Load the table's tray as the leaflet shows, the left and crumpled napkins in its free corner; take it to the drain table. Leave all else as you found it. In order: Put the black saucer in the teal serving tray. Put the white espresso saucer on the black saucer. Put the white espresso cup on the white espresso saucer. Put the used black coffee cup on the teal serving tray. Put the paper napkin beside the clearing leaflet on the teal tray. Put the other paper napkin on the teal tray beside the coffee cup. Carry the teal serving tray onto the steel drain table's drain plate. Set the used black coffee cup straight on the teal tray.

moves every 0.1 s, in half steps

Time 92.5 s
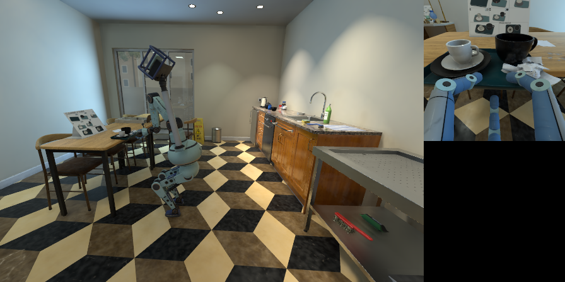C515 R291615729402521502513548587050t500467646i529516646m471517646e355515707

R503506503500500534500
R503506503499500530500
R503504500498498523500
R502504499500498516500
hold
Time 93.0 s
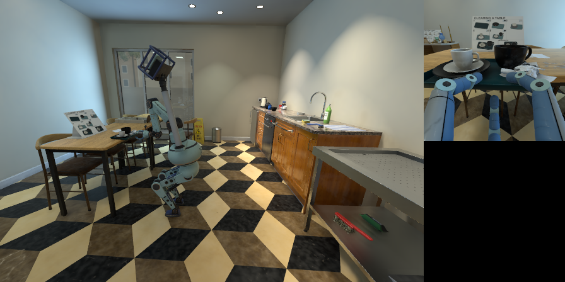C515 R291616729400501502502550587050t500467646i529516646m471517646e349529715

R500500500500500503500
R500500500
hold
hold
hold
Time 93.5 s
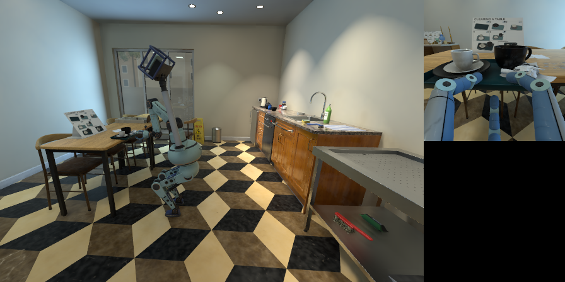C515 R291616729400500502502550587050t500467646i529516646m471517646e349529715

R494500502500504500500
R485502505500506500500
R477502504500504500500
R473500502t500505500i495497500m505497500
R472500501t500503499i496498499m504498499
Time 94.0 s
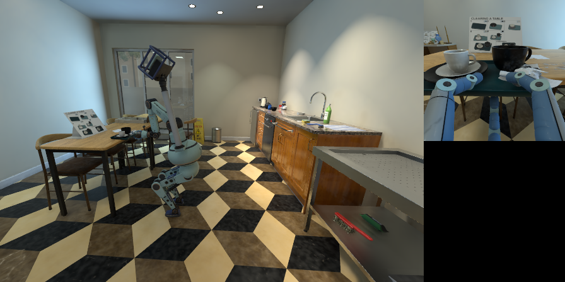C515 R286616730400500505504550587046t500469646i527515647m473516646e347530713

R472502501t500513496i483491494m516491494
R473504502t500504500i496498500m504498500
R476506502i498499501
R479506503t500499503i502501503m495503503
R484508500t500501500i498499500m502499500
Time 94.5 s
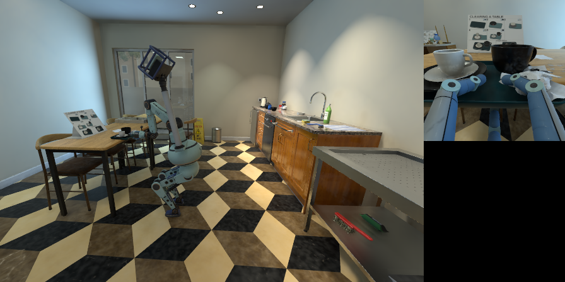C515 R280618731400500505504550587034t500475647i520512646m477513646e345531711

R492504499t500514494i482489491m518489491
Rt500502500i500500501m503498500
Rt500507498i492495497m508495497
Rt500510496i489493493m514492492
Rt500521488i475486481m525486482
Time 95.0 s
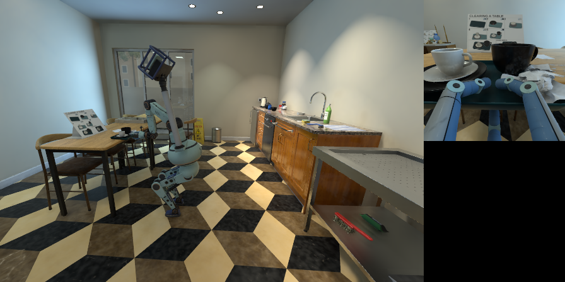C515 R279618731400500505505550586007t500488642i506503640m487507643e344532711

Rt500521487i475486479m528484477
Rt500517490i480489484m527485479
Rt500511495i486492491m522488486
Rt500504498i493496496m515492492
Rt500498501i499501501m508496497
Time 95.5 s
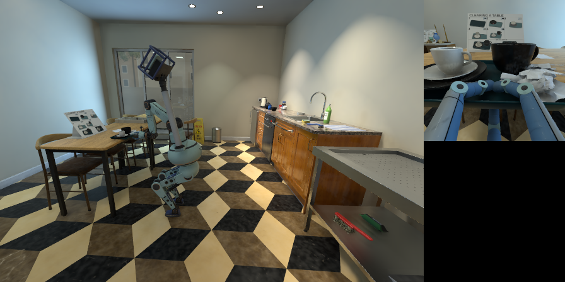C515 R279618731400501505505550587000t500491641i503502639m489506643e344532711

R500498500t500492503i507505505m500501501
Rt500489504i511508506m496503502
Rt500492503
Rt500506497i493496496m512493493
Rt500521488i477486482m526485481
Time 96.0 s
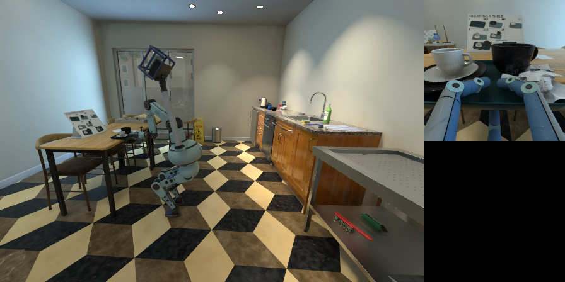C515 R279618731400500505505550587011t500486643i508506642m486508644e344532711

Rt500526484i470482475m532481474
Rt500517489i479488482m528484477
Rt500510494i485492489m523488484
Rt500511494i484491488m523487483
Rt500515490i480488482m528485477
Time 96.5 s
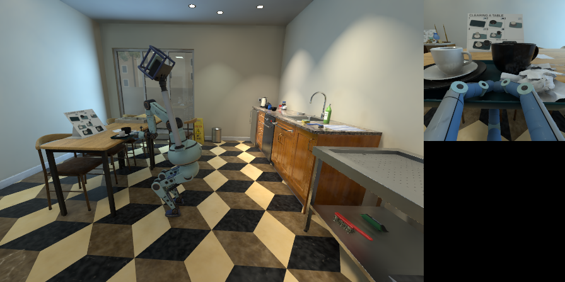C515 R279618731400501505505550587000t500492640i503502639m489505643e344532711

Rt500516490i479488482
hold
Rt500516490
hold
hold
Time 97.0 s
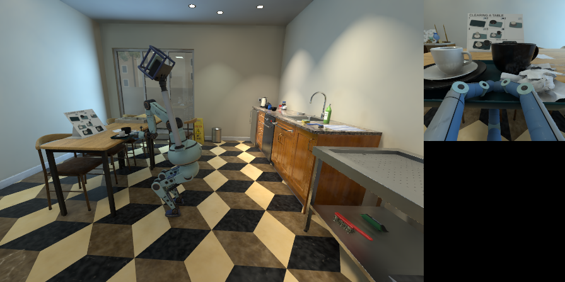C515 R279618731400501505505550587000t500493641i503502639m489505643e344532711

hold
Rt500516489
R500496500
hold
hold
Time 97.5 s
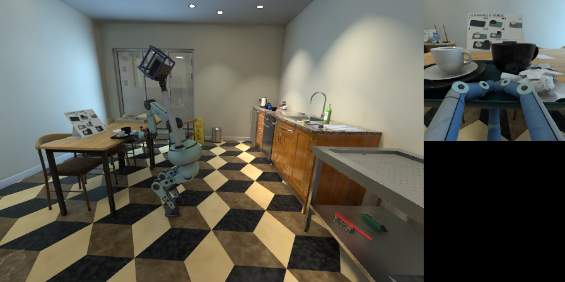C515 R279618731400501505505550587000t500493640i503502639m489506643e344532711

hold
R501482502
R501466502
R503450500
R504444499
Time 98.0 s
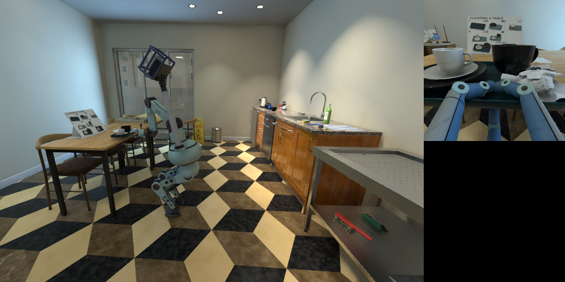C515 R279611731400502505505549587000t500494640i503503639m489506643e347526709

R510440502
R515440505
R526436509498500507500
R537432513
R548430516
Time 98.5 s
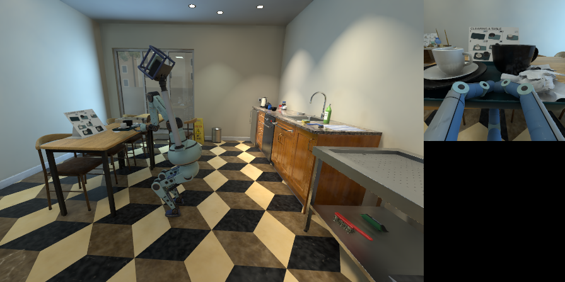C515 R286595733400501505505549587000t500494640i503503639m489506643e356512705

R555430518497500505500
R557428520
R554430520
R547438518500500506500
R540450513
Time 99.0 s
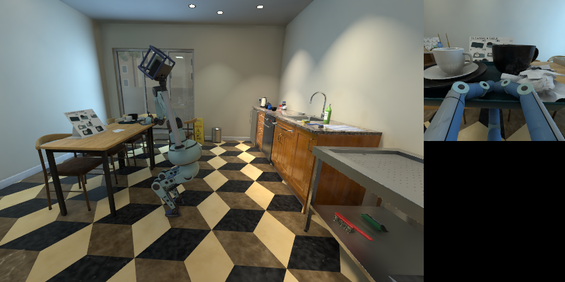C515 R300577738400500506505549587000t500494640i503503639m489506643e371499700

R528464511
R517476507497500505500
R508486503
hold
hold
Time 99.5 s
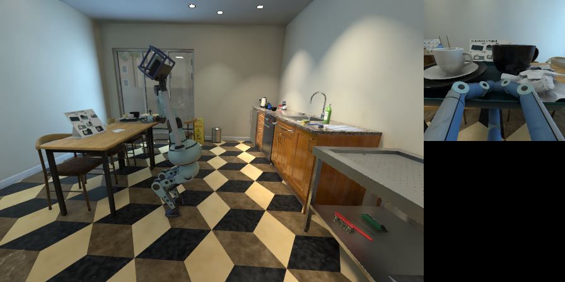C515 R304573740400500505505550587000t500494640i503503639m489506643e375495697

hold
hold
hold
R502496499498500507500
R502498499
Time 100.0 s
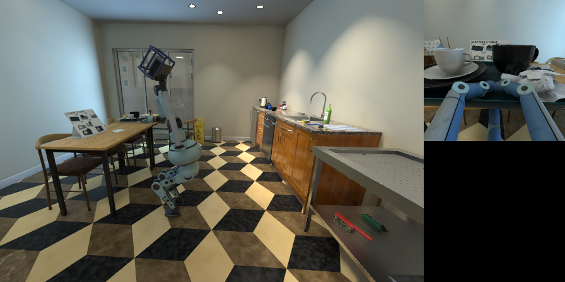C515 R304573740400498505504550587000t500494640i503503639m489506643e374496698

hold
hold
hold
B500500501
B500501504
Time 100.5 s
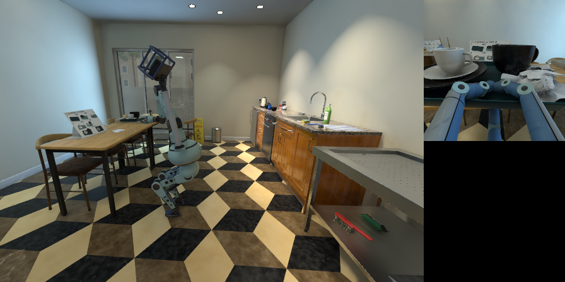C515 R304573739400498505504550587000t500494640i503503639m489506643e374496698

B501502509
B501504515
B501506519
B500507524
B501508528
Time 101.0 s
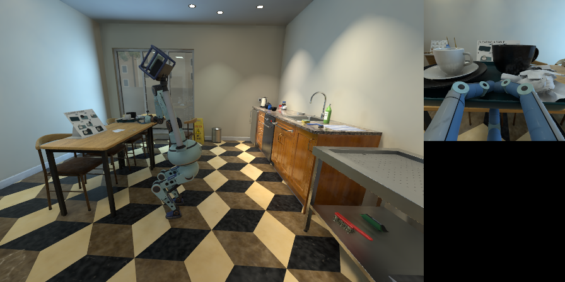C515 R298573729400498498498550587000t500494640i503503639m489506643e372496694

B501509533
B501511538
B501512543
B501513546
B502514550
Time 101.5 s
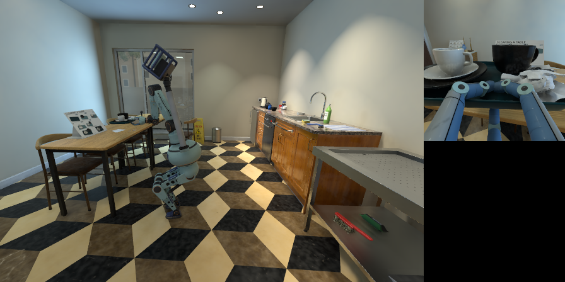C515 R289573706401498483485550585000t500494640i503503639m489506643e367496682

B502515555
B501516559
B501517562
B502519565
B502520569
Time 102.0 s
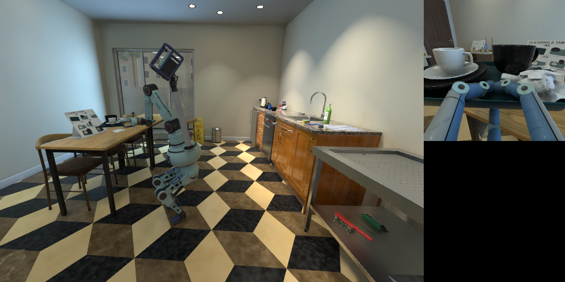C515 R282573668408498461465550579000t500494640i503503639m489506643e364496664

B501520571
B501521574
B502521577
B502522580
B502523581
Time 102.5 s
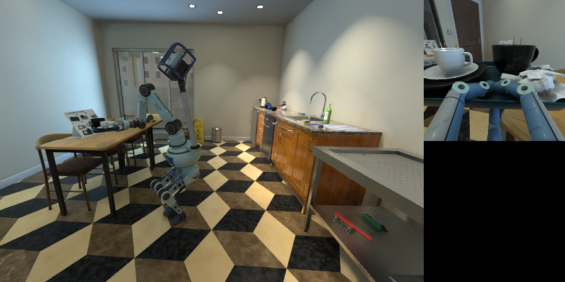C515 R286573621423498436444550566000t500494640i503503639m489506643e365496641

B501523582
B501523583
B501524585
R500498500497500503500 B502524586
B502524586
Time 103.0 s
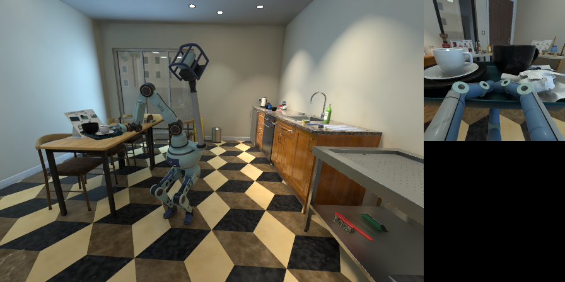C515 R303573576444498417427550548000t500494640i503503639m489506643e375496616

R501496502 B502524586
B501525588
B501525588
B502524586
B502524586
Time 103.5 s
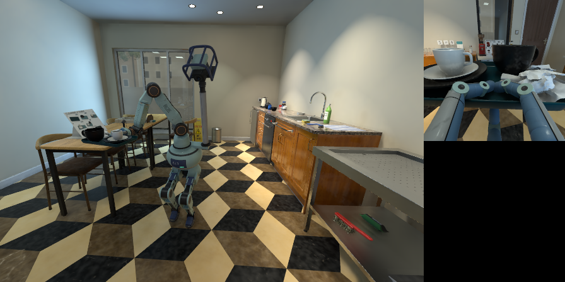C515 R341573531477499403415549519000t500494640i503503639m489506643e392496595

B502524585
B501524584
B501523582
B502522580
B502522578
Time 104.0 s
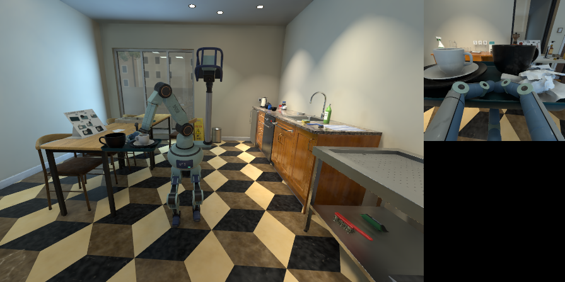C515 R385573505508499400413549492000t500494640i503503639m489506643e414496581

B502521575
B501521573
B501520571
B501519568
B502518564
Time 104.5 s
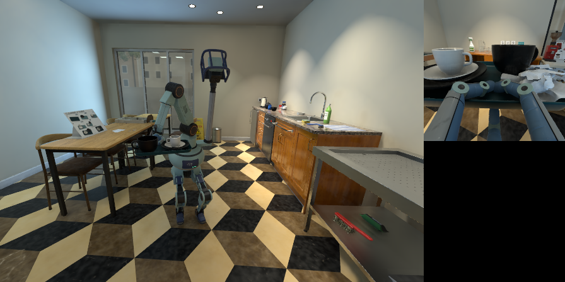C515 R428573494534499406418549470000t500494640i503503639m489506643e436496576

B502517561
B502516557
B501515553
B501513548
B501512544
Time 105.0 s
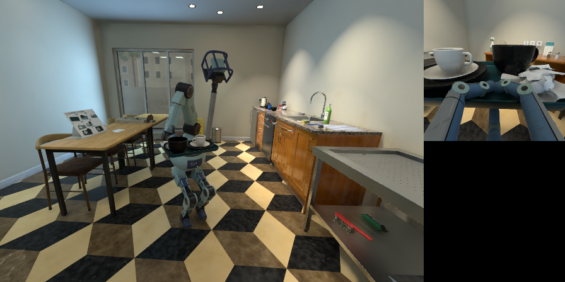C515 R461573494552498415426549454000t500494640i503503639m489506643e454496575

B501511541
B501510537
B501509532
B501508526
B501506522
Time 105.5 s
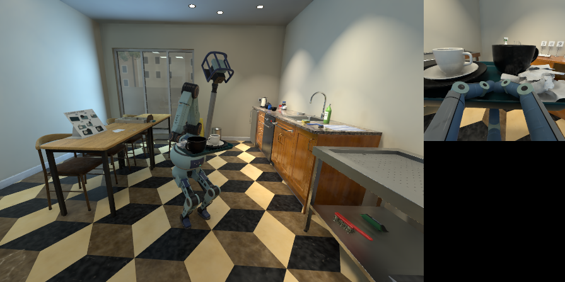C515 R481573497562498422432549445000t500494640i503503639m489506643e464496577

B501505517
B501503513
B500502508
R500496500500500494500
hold
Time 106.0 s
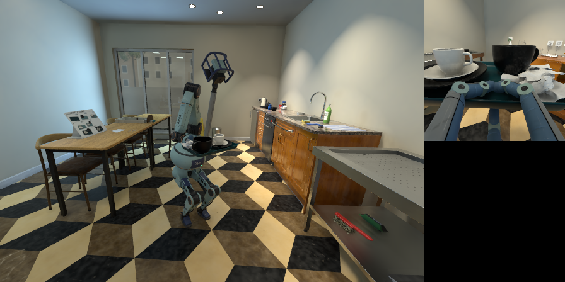C515 R486573498565499424435550443000t500494640i503503639m489506643e468496578

hold
hold
hold
hold
B502502500
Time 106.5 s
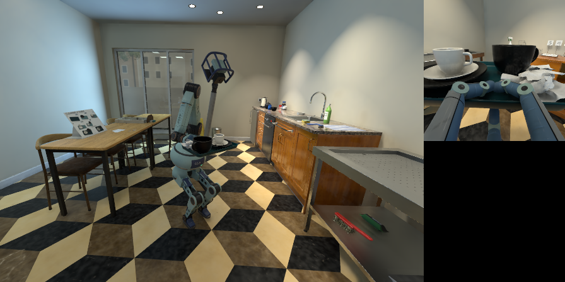C515 R486573498565499424435550443000t500494640i503503639m489506643e468496578

B505506500
B509511500
B512515500
B515519500
B518523500
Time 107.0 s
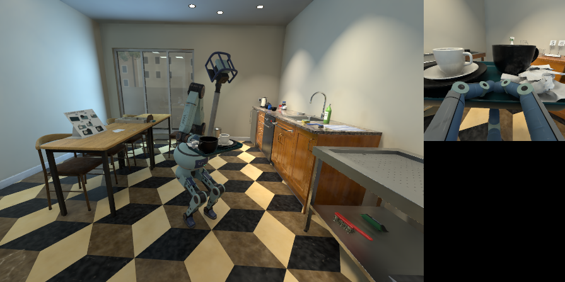C515 R496573498565499424435550443000t500494640i503503639m489506643e476496578

B521526500
B523528500
B525531500
B527533500
B529535500
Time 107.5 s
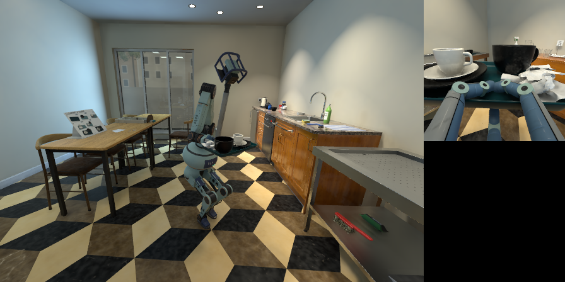C515 R515573500565499424435550443000t500494640i503503639m489506643e496496580

B530537500
B531538500
B531539500
B531539500
B530538499
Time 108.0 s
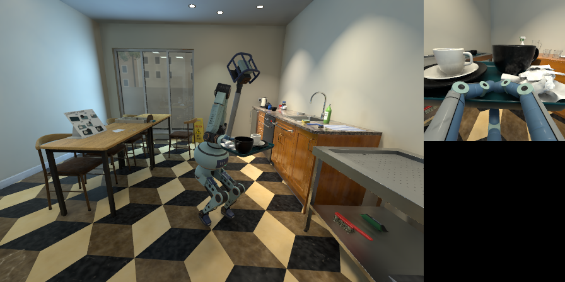C515 R544573502565499424435550443000t500494640i503503639m489506643e523496581

B529536499
B528535500
B527533500
B526531500
B524529500
